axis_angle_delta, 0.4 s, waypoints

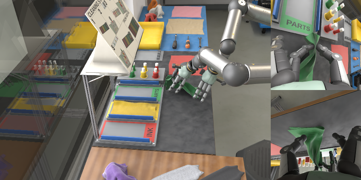R 526 114 43, 39 3 -92, 0 100 4, 74, tips 0 -36 145, 23 99 132, 0 56 147, -23 99 132. L 683 111 111, 66 -27 -70, 16 -86 49, 2, tips 0 9 144, 23 -89 139, 0 -11 146, -23 -89 139. Base. Camera 339 1569 1097, 30 -76 -58, -94 -33 -7

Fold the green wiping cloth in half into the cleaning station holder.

right position: 0.3 1.9 0.1; rotation: -0.26 -0.64 0.73 5.7; gripper: 5.7; thumb: 0.0 0.0 0.0; index: 0.0 0.3 -0.3; middle: 0.0 -1.8 0.0; ring: 0.0 0.3 -0.3
left position: 0.0 0.0 0.0; gripper: 0.0; thumb: 0.0 -0.2 -0.1; index: 0.0 0.0 0.0; middle: 0.0 0.3 -0.1; ring: 0.0 0.0 0.0
base: 0.0 0.0 0.0
